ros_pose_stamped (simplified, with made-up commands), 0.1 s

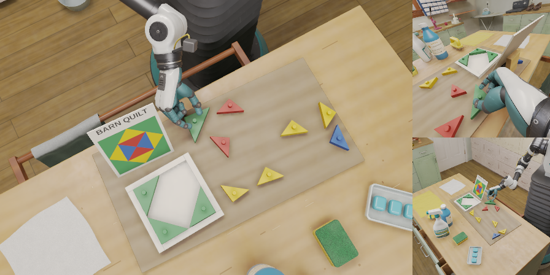R 349 -389 931, 69 15 -70, 21 -98 0, 15, tips 15 25 125, 15 68 125, 6 43 74, -10 40 66, -21 39 60. Base. Camera 585 -558 1850, -19 17 -97, 68 74 0
pose: {position: {x: 0.3489, y: -0.3891, z: 0.9315}, orientation: {x: -0.918, y: -0.098, z: -0.382, w: 0.043}}
gripper: {position: 0.0153}
thumb: {thumb_x: 0.0154, thumb_y: 0.0255, thumb_z: 0.1245}
index: {index_x: 0.0153, index_y: 0.0681, index_z: 0.1254}
middle: {middle_x: 0.0063, middle_y: 0.0434, middle_z: 0.0743}
ring: {ring_x: -0.0102, ring_y: 0.0401, ring_z: 0.0657}
little: {little_x: -0.0212, little_y: 0.0393, little_z: 0.0598}
base: {forward: 0.0000, left: 0.0000, turn_left: 0.000}

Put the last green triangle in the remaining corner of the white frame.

pose: {position: {x: 0.3493, y: -0.3887, z: 0.9205}, orientation: {x: -0.918, y: -0.098, z: -0.382, w: 0.043}}
gripper: {position: 0.0093}
thumb: {thumb_x: 0.0154, thumb_y: 0.0292, thumb_z: 0.1245}
index: {index_x: 0.0153, index_y: 0.0631, index_z: 0.1254}
middle: {middle_x: 0.0063, middle_y: 0.0437, middle_z: 0.0739}
ring: {ring_x: -0.0102, ring_y: 0.0401, ring_z: 0.0656}
little: {little_x: -0.0208, little_y: 0.0393, little_z: 0.0600}
